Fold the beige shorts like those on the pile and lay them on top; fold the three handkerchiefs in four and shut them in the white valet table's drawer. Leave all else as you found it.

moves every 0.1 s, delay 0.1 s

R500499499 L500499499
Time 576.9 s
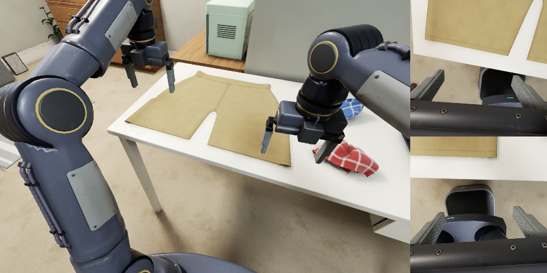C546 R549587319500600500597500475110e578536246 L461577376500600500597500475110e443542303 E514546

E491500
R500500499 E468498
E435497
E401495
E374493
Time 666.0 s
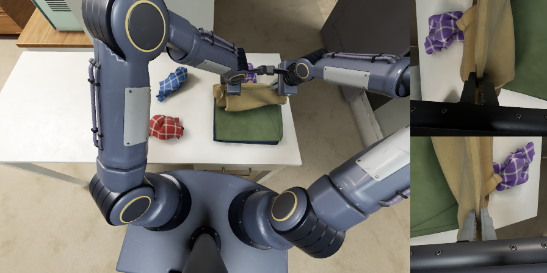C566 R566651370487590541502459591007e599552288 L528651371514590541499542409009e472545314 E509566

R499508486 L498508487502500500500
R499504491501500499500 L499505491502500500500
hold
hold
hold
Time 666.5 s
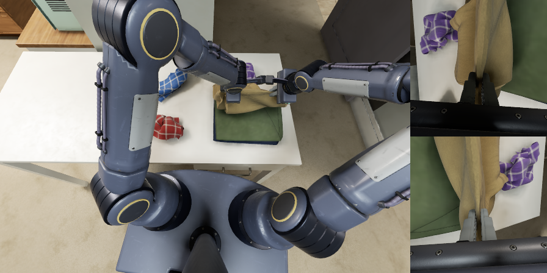C566 R566654366487589543501456590007e597550287 L528654367514589543498544410009e476544311 E509566

hold
hold
R499503494501500500500 L498502494
R499506489502500500500 L498506489501500500500
R500507486 L499508486502500500500
R500507486502500500500 L499507486502500500500
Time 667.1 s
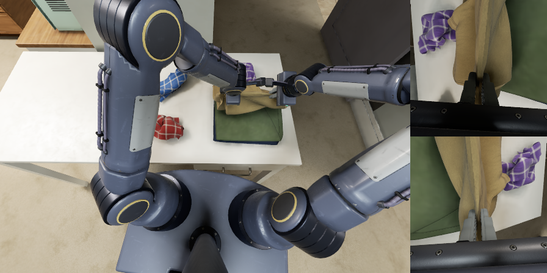C566 R565656364487589544502455590007e597549286 L527656365514589544498544410009e478544309 E509566

R499508486 L499507486
R499507487502500499500 L498507487501500500500
R499507488502500499500 L498507487502500500500
R498508487 L498507486502500500500e520501483
R499508487501500500500e465489512 L499505488e517501485
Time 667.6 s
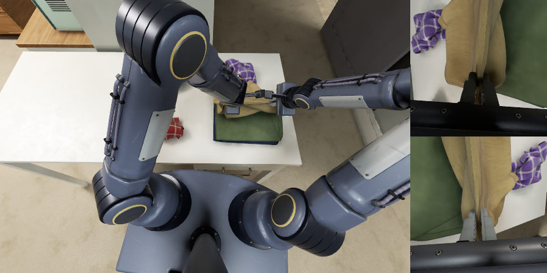C566 R565660357487587547501453588007e590545287 L527660358514588546498547412009e487543302 E509566

R499505489e458488513 L498505490501500499500e516502487
R500503492e463492511 L499504491e516503485
R500504490501500500500e472496510 L499505489501500500500e521505479
R500506488502500500500e478500509 L500507487502500500500e529508471
R500507487502500499500 L499507486502500500500e534513463
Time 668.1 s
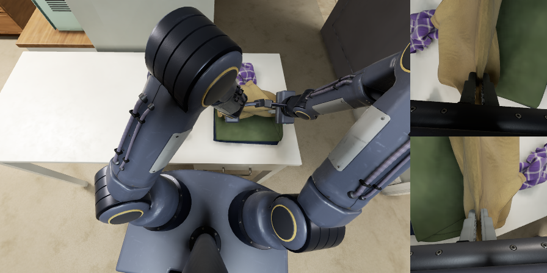C566 R565663353486587548501452588007e573541292 L527663353515587547498548412009e497544293 E509566

R500508486 L499507486e537518457
R499507486501500499500 L499506486502500500500e534521457
R500506487502501500500 L498507486e529522461
R499507486502501500500 L498507487502499500500
R499507486 L499507486
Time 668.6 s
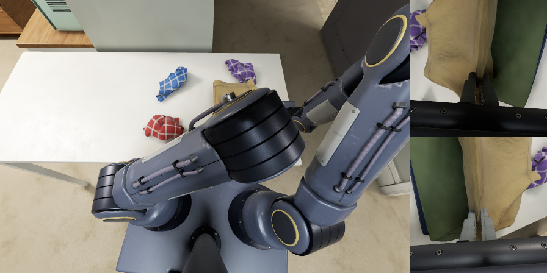C566 R565668345487585551502449586007e564542297 L527668346515585550498551414009e514554272 E509566

R499507486501500499500 L498506486502500500500
R499507486502499500500 L498506486
R499507486 L499506486
R499507487501500500500 L499507486501500500500
R499507486501501499500 L498508486
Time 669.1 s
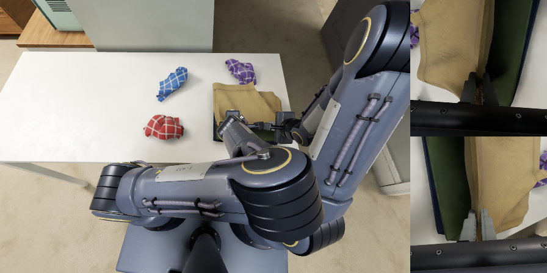C566 R565671339487584553502447585007e561545303 L527671340515584552498553415009e521562258 E509566

R499506486502500499500 L499507486502500500500
R499504490 L499504490
hold
hold
hold
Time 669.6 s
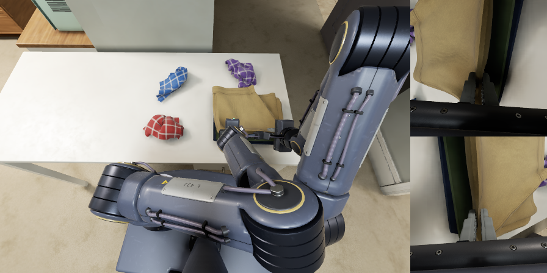C566 R565675334487583555501445584007e559549307 L527674334515583554498555416009e523569249 E509566

hold
R499502498 L499503497500500499500e501502500
R499505496499500500500 L499506495e503506499
R499507495 L499508495e504507498
R499506496500500500513 L499506496500500500511
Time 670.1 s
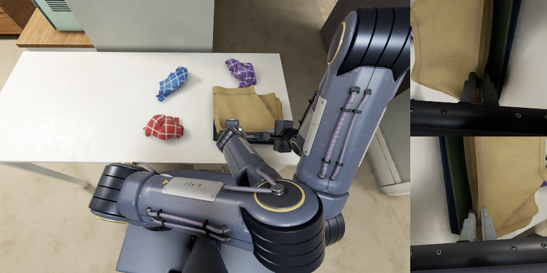C566 R565676333487583554501446584007e559550308 L527676333515583554499554416009e524570249 E509566

hold
R499501499500500500523 L499501499500500500521
R499498501 L499499501
R499497502500500500524 L499497502500500500515
R499496503 L499496503
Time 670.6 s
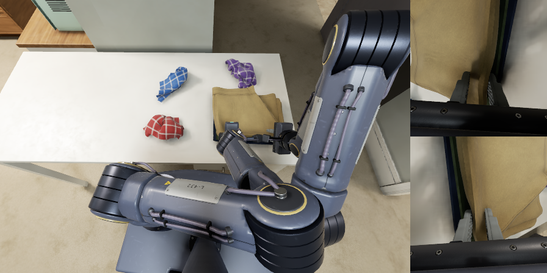C566 R565678332487583554502446584027e559552311 L527678333515583554499554416030e525571249 E509566

R499496502500500500504 L499496502500500500504
hold
R499497499 L499497499
R499494497 L499494496
R499490494 L499490494
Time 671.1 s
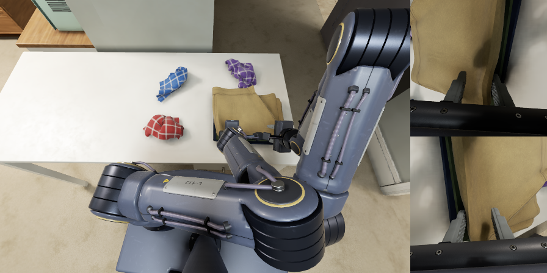C566 R565677333487583554502446584041e560551309 L527677334515583554499554416040e524569251 E509566

R499487491499500500500 L499488491498500500500
R499486490496500500500 L499486490496500500500
R498485492493500500500 L498486492493500500500
R498484494492500500500 L498486494491500500500
R498488497492500501500 L499488497492500500500
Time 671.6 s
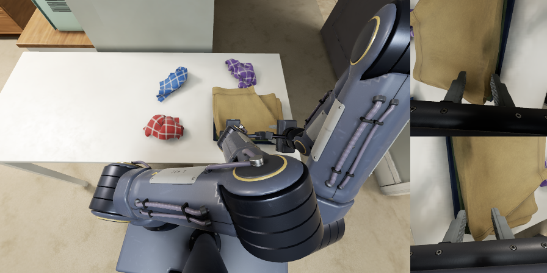C566 R565671330486585550502449586041e563542298 L527671330515585550498551414040e515555258 E509566

R498492499494500501500 L499492499495500500500
R500494501496500500500 L500493501496500500500
R498497498495500500500e526499485 L500493501496500500500
R495499498494500501500e542504482 L499494501495500500500
R499494501495500500500e547507476 L499495500495500500500
